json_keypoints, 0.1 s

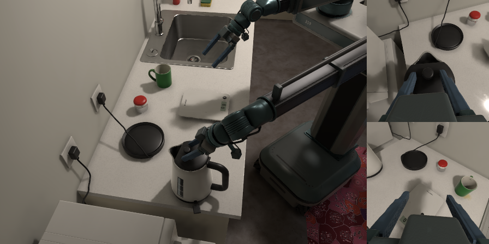R 649 -289 248, 71 -14 -70, -20 -98 0, 80. L 974 24 222, 33 -50 -80, -83 -55 0, 50. Camera 1278 501 1038, -34 -55 -76, -83 56 -4
{"right": {"points": [564.8, -272.3, 331.3, 659.2, -240.0, 248.0, 639.6, -338.0, 247.7]}, "left": {"points": [934.6, 84.0, 318.2, 945.0, 4.5, 222.2, 1003.3, 43.2, 222.0]}}

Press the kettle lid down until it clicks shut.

{"right": {"points": [564.7, -272.1, 332.1, 659.1, -239.8, 248.7, 639.5, -337.9, 248.4]}, "left": {"points": [918.5, 106.9, 322.3, 918.5, 16.1, 229.3, 1001.8, 71.3, 229.0]}}
